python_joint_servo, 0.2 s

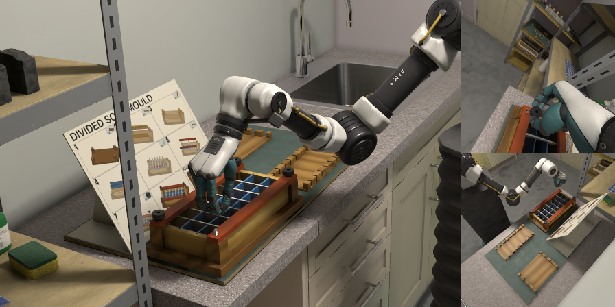R joints 32 25 96 29 -90 -3, 560 -358 155, 0 0 -100, 99 12 0, 18, tips 15 28 124, 23 60 125, 6 62 125, -10 42 56, -22 42 51. Torso joints 451. Base. Camera 1407 628 815, -62 -68 -39, -73 69 -6
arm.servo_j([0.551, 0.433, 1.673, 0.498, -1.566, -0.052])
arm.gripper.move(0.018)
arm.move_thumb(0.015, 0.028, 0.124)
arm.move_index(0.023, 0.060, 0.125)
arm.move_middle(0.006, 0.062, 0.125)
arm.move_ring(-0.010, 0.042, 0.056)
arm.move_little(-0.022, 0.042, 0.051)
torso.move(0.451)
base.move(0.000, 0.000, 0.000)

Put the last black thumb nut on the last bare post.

arm.servo_j([0.575, 0.470, 1.629, 0.636, -1.565, -0.202])
arm.gripper.move(0.003)
arm.move_thumb(0.017, 0.042, 0.120)
arm.move_index(0.022, 0.051, 0.122)
arm.move_middle(0.006, 0.058, 0.123)
arm.move_ring(-0.010, 0.043, 0.056)
arm.move_little(-0.021, 0.041, 0.052)
